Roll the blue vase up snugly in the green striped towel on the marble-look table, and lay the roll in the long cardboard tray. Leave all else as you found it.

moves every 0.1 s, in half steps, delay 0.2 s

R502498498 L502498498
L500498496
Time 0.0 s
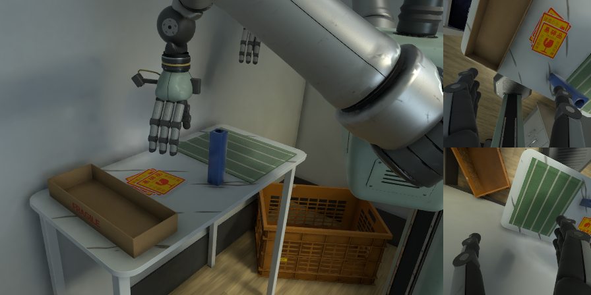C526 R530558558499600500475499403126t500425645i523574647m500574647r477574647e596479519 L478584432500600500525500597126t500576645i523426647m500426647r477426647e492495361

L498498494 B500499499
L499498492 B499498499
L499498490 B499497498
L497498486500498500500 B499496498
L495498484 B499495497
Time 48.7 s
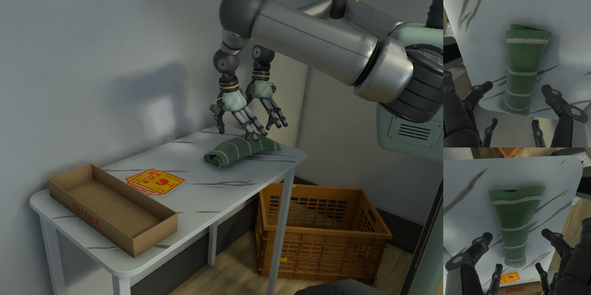C526 R536610535496598481579491439087t500447645i523602629m500551647r477603629e603514576 L516612510517598506424509564086t500553645i523397629m500449647r477398630e513518435

R580462569510506525500e633498547 L519480521493498518500
R584466570512506527500e646508540 L519480519495500518500
R565476550509504521500 L513484513497500512500
R529490520505502510500 L506492504498500506500
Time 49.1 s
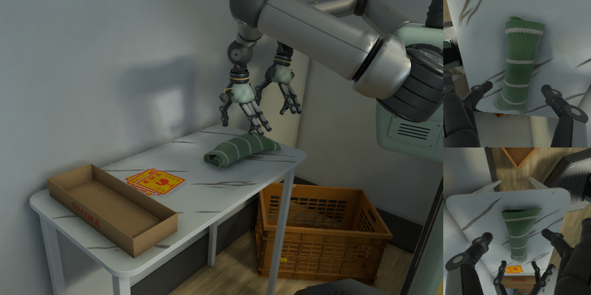C526 R551599550480597487577507436087t500447645i523602629m500551647r477603629e628511586 L519608515504600501423502564086t500553645i523397629m500449647r477398630e518513443

hold
L496502496
hold
hold
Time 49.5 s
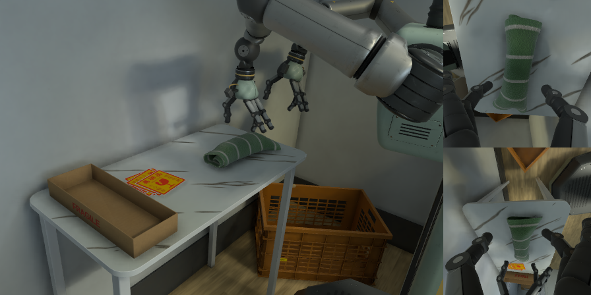C526 R557598555473596491575515435087t500447645i523602629m500551647r477603629e644513589 L520607516500600500423500564086t500553645i523397629m500449647r477398630e521511446

hold
R502498498 L504498500
R502498498
hold
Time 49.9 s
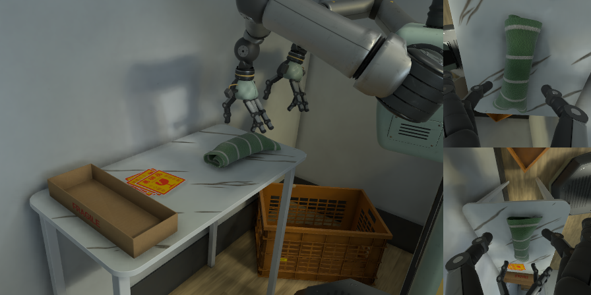C526 R557597555473596491575514435087t500447645i523602629m500551647r477603629e644513589 L521607517500600500423500564086t500553645i523397629m500449647r477398630e521511446

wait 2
Lt500504501i500504503m500496500r500503502
Lt500510502i500513510m500489502r500512509
Lt500518501i500522515m500482501r500516512
Lt500517500i500524514m500482499r500520511
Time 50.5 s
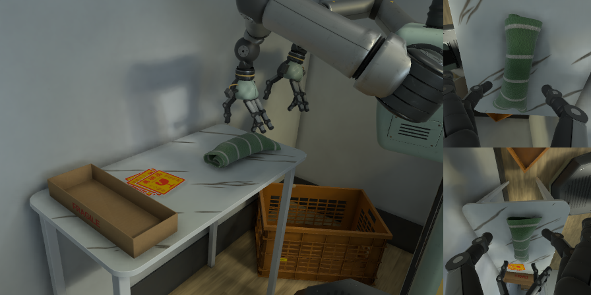C526 R557597555473596491575514435087t500447645i523602629m500551647r477603629e644513589 L521607517500600500423500564089t500554645i523400631m500447647r477401632e521511447

Li500518509r500512505
Lt500507499m500494499r500507503
Lt500505499r500504501
hold
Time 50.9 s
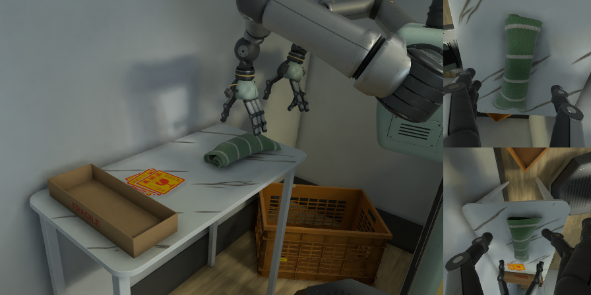C526 R557597555473596491575514435087t500447645i523602629m500551647r477603629e644513589 L521607517500600500423500564126t500572646i523425646m500427647r477423646e521511447

Lt500500499i500503500m500502500r500505501
L504506502500498500500t500496499i500505500m500505500r500506500
L508514507t500494502i500504501m500503501r500503501
L509518509500496500500t500500499i500501500m500500499r500500499
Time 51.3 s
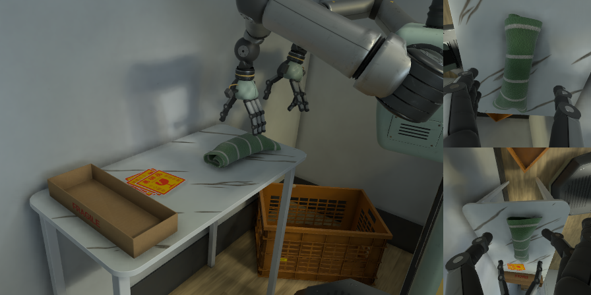C526 R557597555473596491575514435087t500447645i523602629m500551647r477603629e644513589 L521607517500600500423500563126t500574645i523428646m500428647r477427647e521511447

L511518509t500498500i500503500m500502500r500502500
L512518507500498500500t500495499i500507500m500506500r500506500
L508518507502498500500t500491500i500510500m500509500r500509500
L506520504502498500500t500490500i500510500m500511500r500510500
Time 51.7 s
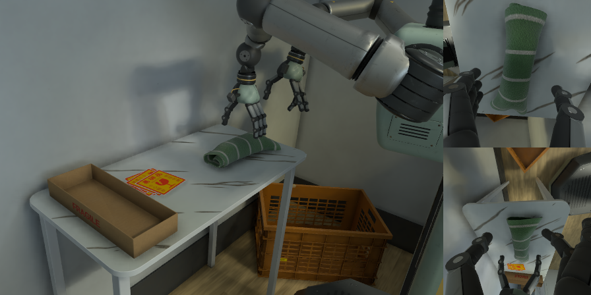C526 R557597555473596491575514435087t500447645i523602629m500551647r477603629e644513589 L523612520500600499421500562120t500570645i523433647m500432647r477432647e522515450

L504524502500498500500t500491500i500504500m500510500r500510500
L504526500t500493500i500504500m500503500r500504500
L502526500t500494500i500504500m500504500r500504500
L502526498t500495500m500503500r500504500
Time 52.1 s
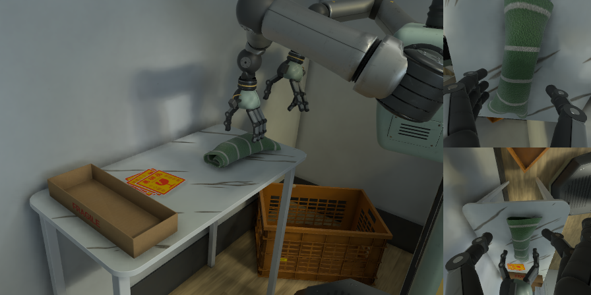C526 R557597555473596491575514435087t500447645i523602629m500551647r477603629e644513589 L524617521500600500420500560098t500559646i523442647m500443647r477443647e521518452

L500524496t500494500i500504500
L500520496t500499499i500505500m500504500r500504500
L500520498t500499499m500504500r500504500
L502516498t500499500i500505500r500504500
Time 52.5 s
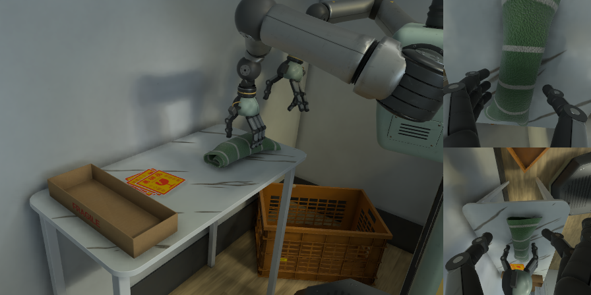C526 R557597555473596491575514435087t500447645i523602629m500551647r477603629e644513589 L524623521500600500420500561090t500554646i523447647m500446647r477447647e521522453

L500512498t500498500m500504500r500504500
L500506498t500497500
Lt500496500
Lt500495500i500503500m500502500r500502500
